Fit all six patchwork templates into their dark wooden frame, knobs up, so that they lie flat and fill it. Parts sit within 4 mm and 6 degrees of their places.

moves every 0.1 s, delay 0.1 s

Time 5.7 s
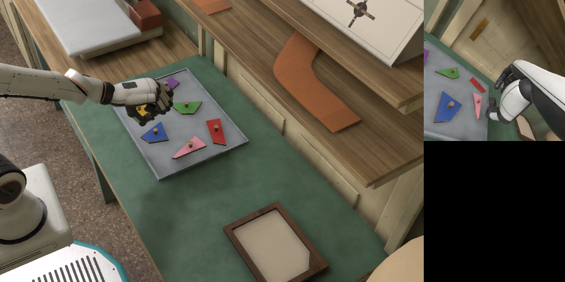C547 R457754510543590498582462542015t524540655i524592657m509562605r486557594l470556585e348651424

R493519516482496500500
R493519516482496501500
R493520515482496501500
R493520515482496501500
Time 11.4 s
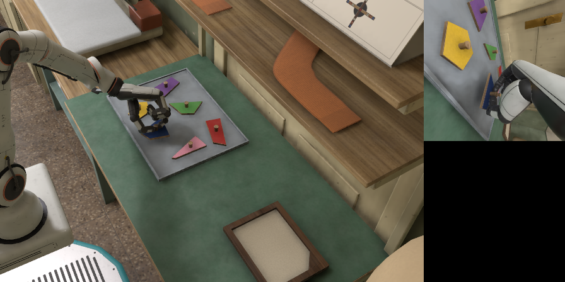C547 R453780521539575446581500558003t524545655i526578657m509562602r486557590l469556582e372658467

R523482466500491500500
R527491460500490500500
R528497458500489500500
R529499457500489500500
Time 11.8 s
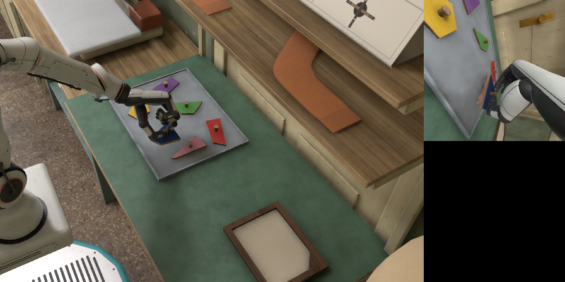C547 R464773507546575452572500569003t524545655i526578657m509562602r486557590l469556582e369652452

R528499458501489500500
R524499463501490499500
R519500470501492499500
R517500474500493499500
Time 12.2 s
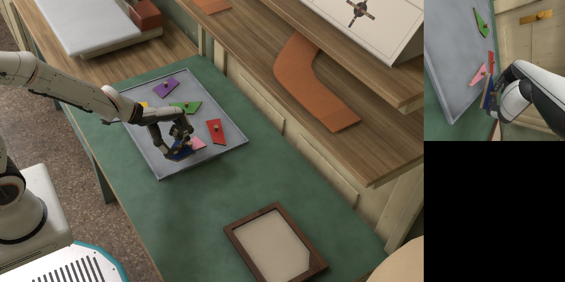C547 R476773491553575460560500580003t524545655i526578657m509562602r486557590l469556582e366651442

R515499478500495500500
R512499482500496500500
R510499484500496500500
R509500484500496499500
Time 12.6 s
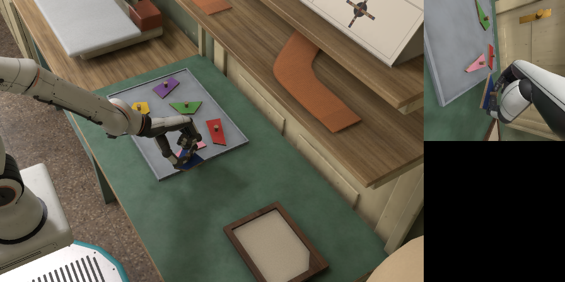C547 R482773482556575465553500585003t524545655i526578657m509562602r486557590l469556582e366650440

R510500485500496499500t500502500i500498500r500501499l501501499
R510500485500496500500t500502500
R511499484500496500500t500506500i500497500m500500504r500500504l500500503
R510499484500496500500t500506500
